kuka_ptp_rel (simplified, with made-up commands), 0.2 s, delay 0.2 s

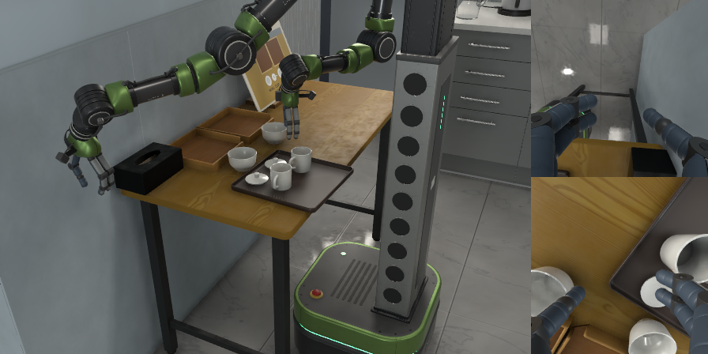R joints -64 -1 95 -39 -110 -72, 294 57 105, 1 -1 -100, -61 80 -2, 80, tips 0 -48 145, 12 49 147, -12 49 147. L joints 53 44 39 35 -65 117, 520 714 171, -2 -4 -100, 100 -1 -2, 52, tips 0 36 145, 12 -33 146, -12 -33 146. Torso joints 725. Base. Camera -438 1542 826, 43 -77 -48, -88 -47 -3

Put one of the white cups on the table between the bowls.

R: PTP_REL {A1 -4.34, A2 1.41, A3 -1.30, A4 0.28, A5 0.29, A6 -0.23}
R: GRIP(82.0)
L: PTP_REL {A1 -0.03, A2 -0.04, A3 0.09, A4 -0.04, A5 -0.02, A6 0.05}
L: GRIP(52.2)
